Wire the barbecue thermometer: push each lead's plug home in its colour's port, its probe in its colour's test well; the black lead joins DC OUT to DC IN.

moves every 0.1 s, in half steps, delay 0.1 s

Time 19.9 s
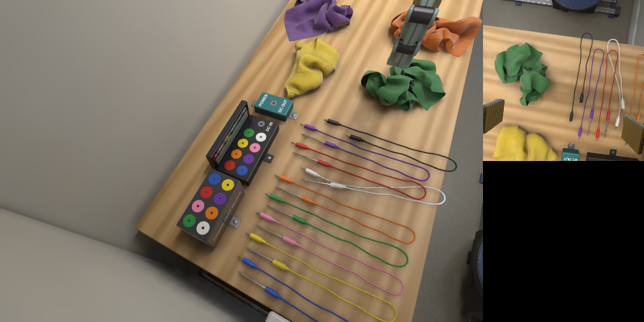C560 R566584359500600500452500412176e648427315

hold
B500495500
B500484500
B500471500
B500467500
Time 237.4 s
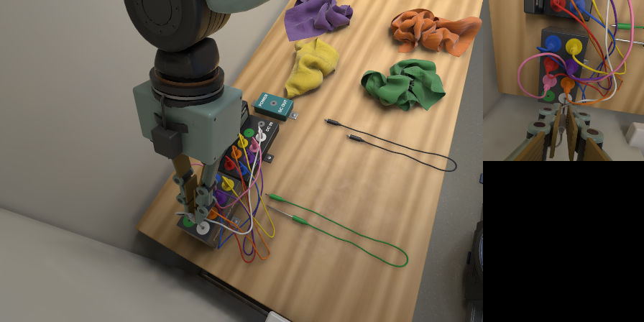C560 R464614290480592466589502454013e591498302

hold
R500496500
R500482500
R500466500
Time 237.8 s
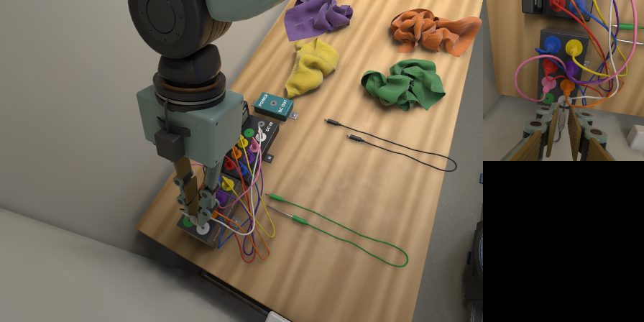C560 R464615290480592466589502454017e591498302

R500470500
hold
hold
hold
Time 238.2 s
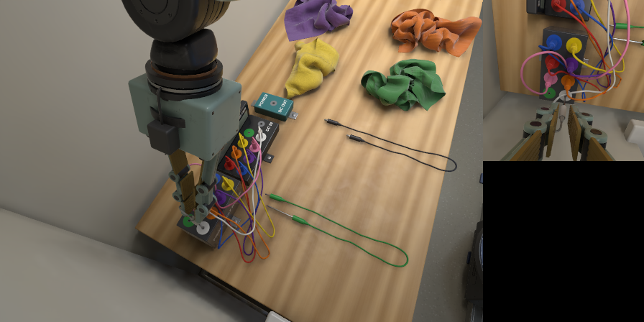C560 R464610290480592466589502454018e592496302

R500498500
R500500500500500500483
hold
hold
hold
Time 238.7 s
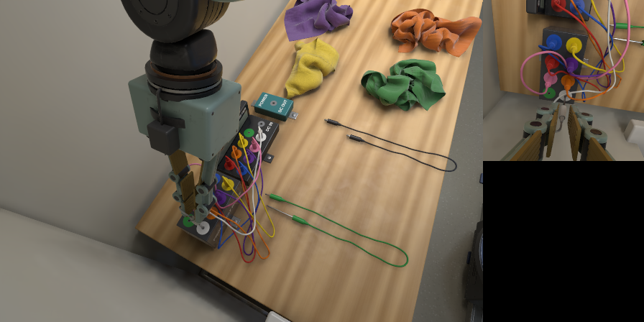C560 R464610290480592466589502454013e592496302

hold
hold
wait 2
R499506498
R499516498
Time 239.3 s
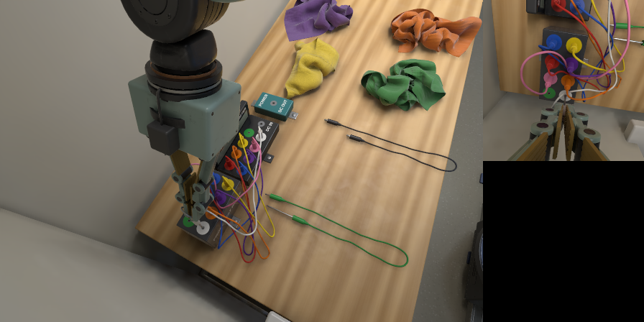C560 R464610290480592466589502454004e592496302

R499532498
R500546500
R500552500
R500558500500502500500
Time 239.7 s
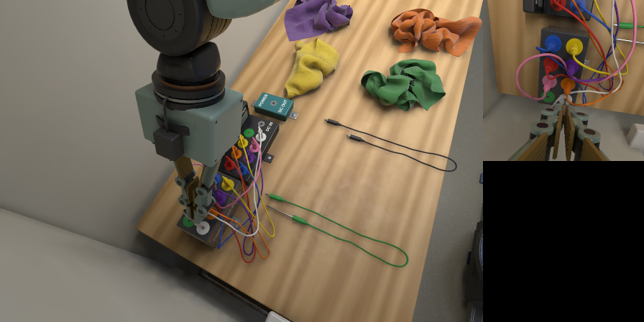C560 R464615290479592465589502454004e591498302

R500550500
R500542500
R499532498
R499532498
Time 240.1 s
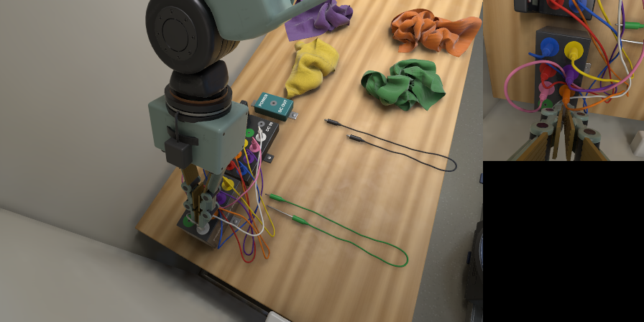C560 R464620290478591464588503453004e590501303

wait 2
R500516500
R500502500503500497511
R500500500
hold
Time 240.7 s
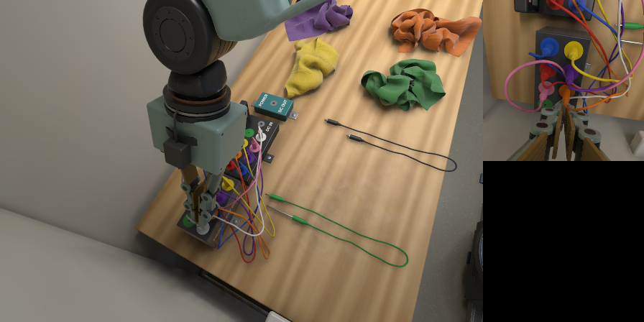C560 R464620290479591465588502453011e590501302

hold
R500498500
hold
hold
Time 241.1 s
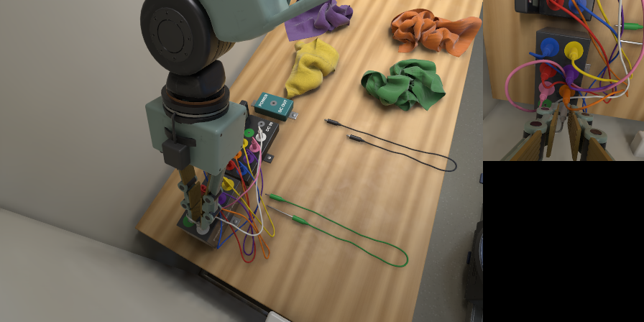C560 R464620290479592466588502453017e590501302

hold
R504490505
R507474510
R513444521505496503500
R515426527514488504500
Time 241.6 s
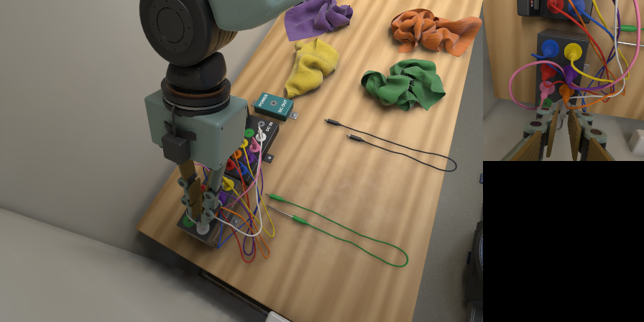C560 R465617292479592466588503453017e591499302

R514432519533474511500
R511456509551462516503
R524476503562456518500
R540486508564456518500
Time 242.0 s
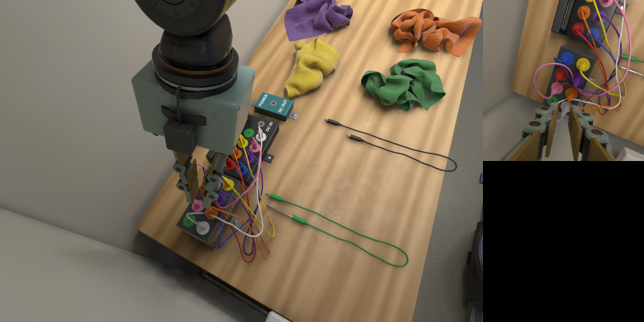C560 R467605295475596485595521476020e597483297

R556490512558460518500
R560494511551466516500
R555496510541472510500
R546498507536476508500
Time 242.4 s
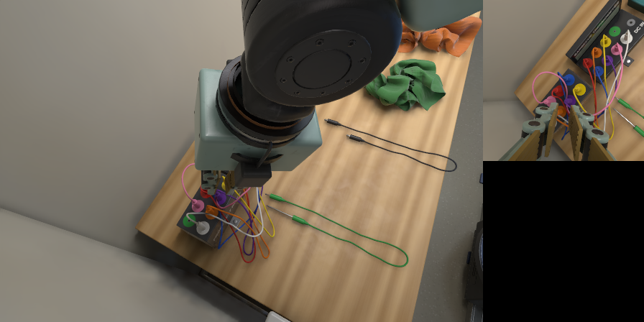C560 R479603298462592512592537514020e608462285

R538498509531480505500
R535500506526484504500
R530500503522486504500
R526502504520486504500
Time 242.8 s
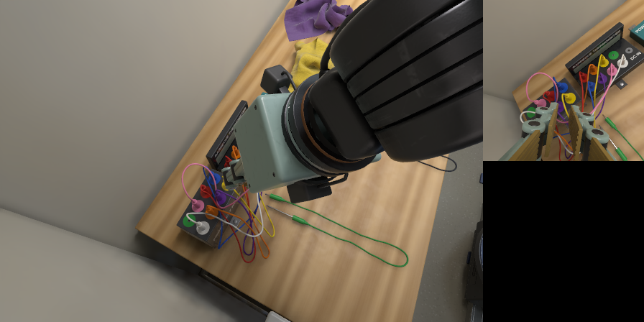C560 R487602300454586523586537534020e615453280

R525500505518488505500
R524498503516488505500
R524500503516488503500
R525502505516490503500
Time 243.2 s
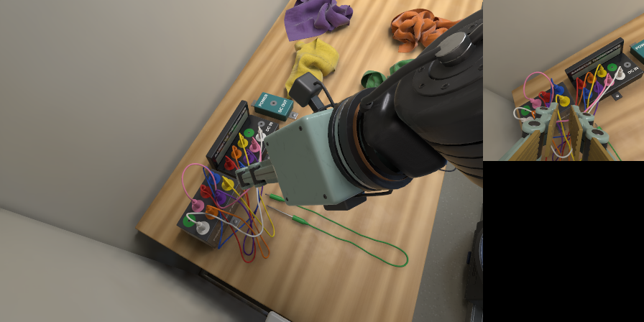C560 R492602300448580529581536547020e618449277

R525500505518490505500
R526500504518488505500
R529502506518486505500
R532502509521484506500
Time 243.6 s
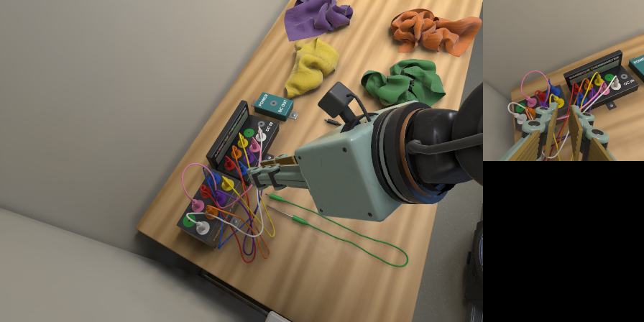C560 R498602301442574533575532558020e620447275

R534504508523484507500
R536514508526482509500
R540524506530478509500
R537540505537474511500
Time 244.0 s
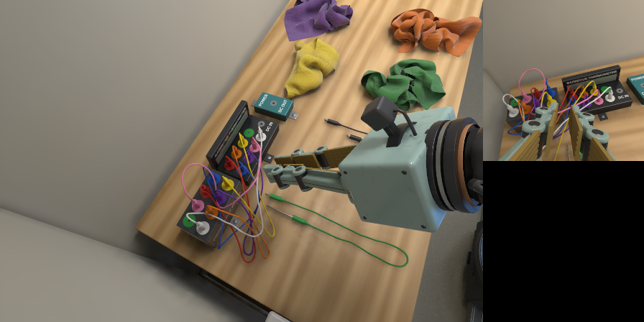C560 R505604303433564537564525573020e621446274

R532558503544468513500
R519576500542468514500
R508590500536474514500
R496600501526480511500
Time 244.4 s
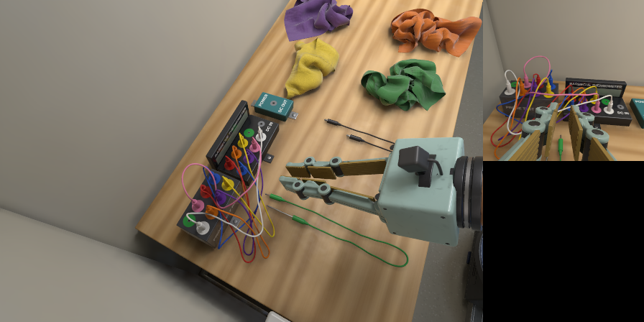C560 R511616304420547536544507589020e610459274

R487610504514490506500
R486602509
R489570505503500501500
R495536506
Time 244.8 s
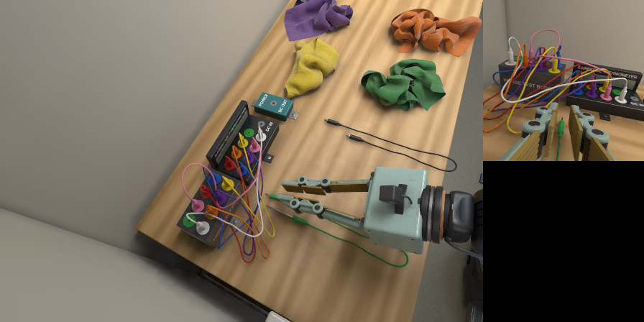C560 R509637304416541535538500592020e596483275

R499514503
hold
hold
hold
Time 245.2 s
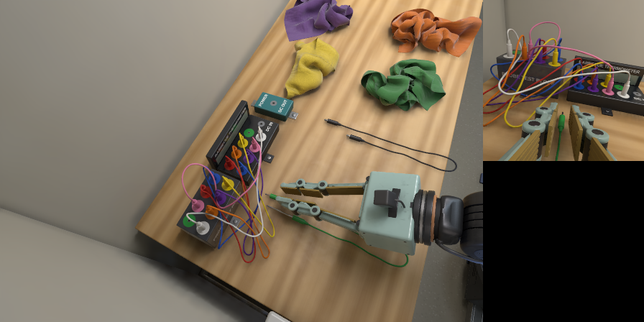C560 R508640304415540535538500592020e593489275

R493506504
R485514507500502500500
R483520507
R487520504500502500500
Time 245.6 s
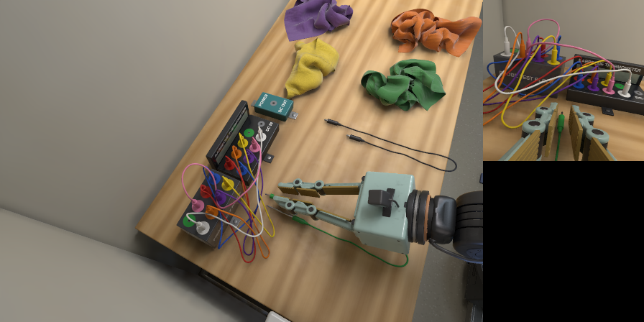C560 R506642306416541536539500592020e592490276

R493518504
R496516501
R500510500
hold
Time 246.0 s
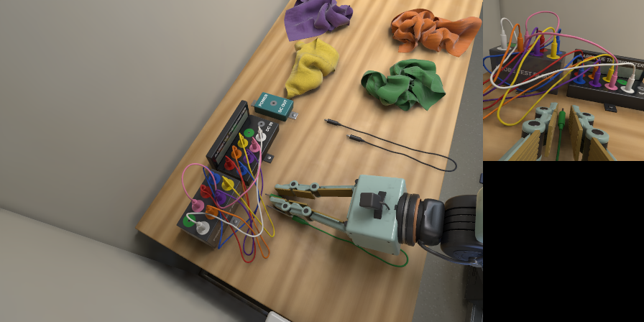C560 R505646306416541536540500592020e591494276

hold
R500500500498500501480
hold
hold
hold
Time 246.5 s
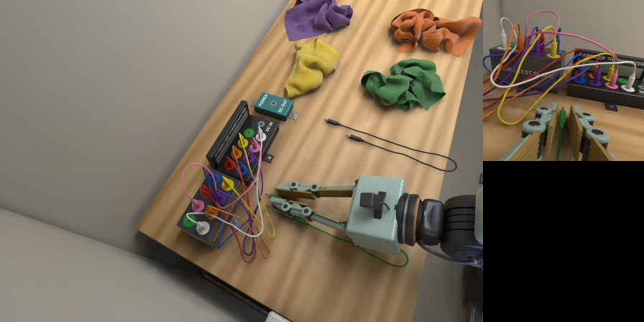C560 R505646306416541536540501592016e591495276

hold
hold
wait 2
R500488500
R500470500
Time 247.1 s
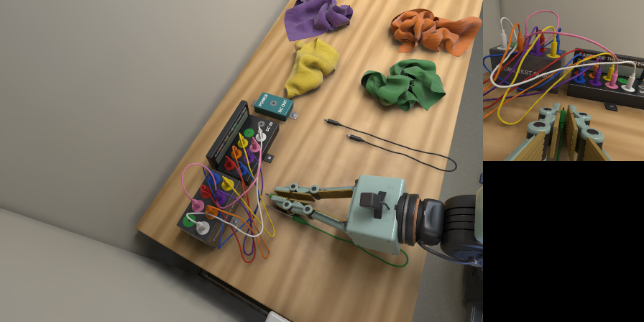C560 R505646306416541536540501592010e591494276

R500436500499502498500
R498408501494506495500
R496400501477520493500
R495408504459534490500
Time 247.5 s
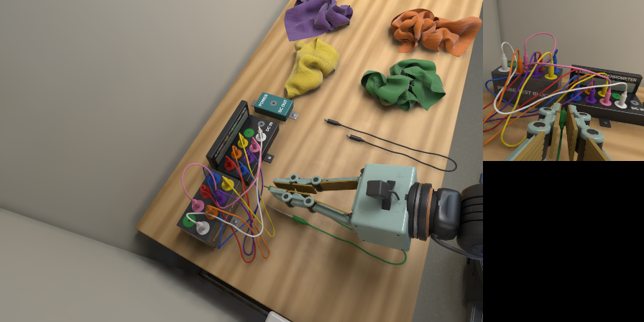C560 R505631306417543537542503591010e596483276

R490420514450544486500
R485428526447546485500
R483444533450540486500
R483456539457534490500
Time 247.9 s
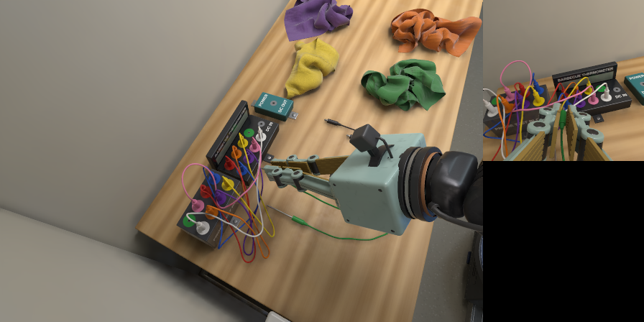C560 R502615310434563541569528567010e610459275

R485468540465526494500
R487478538471522494500
R489484533476520497500
R490486528480518496500
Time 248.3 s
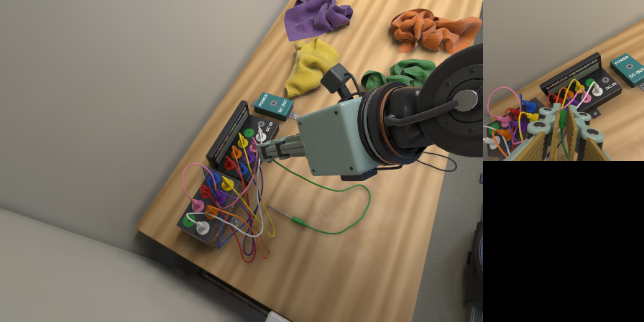C560 R499609318445576536581538545010e616451283

R491490526482516497500
R491492524482514497500
R493494523485512498500
R492494521484512497500
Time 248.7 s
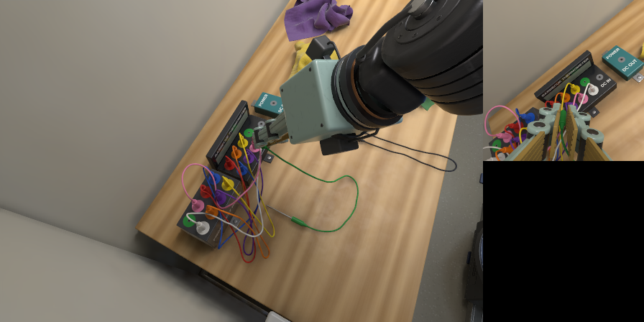C560 R497607323451581531586541530010e617450289

R494496521484514497500
R495496523484514497500
R493496523482514497500
R491496526480514498500
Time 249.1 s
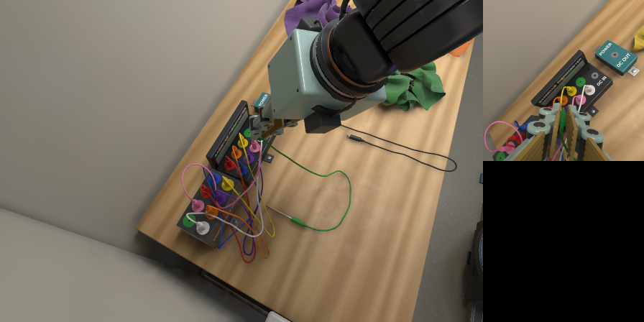C560 R496606328456586527590541516010e617451293

R491498530478516496500
R491500532476518497500
R489498537474522496500
R487500544469526495500
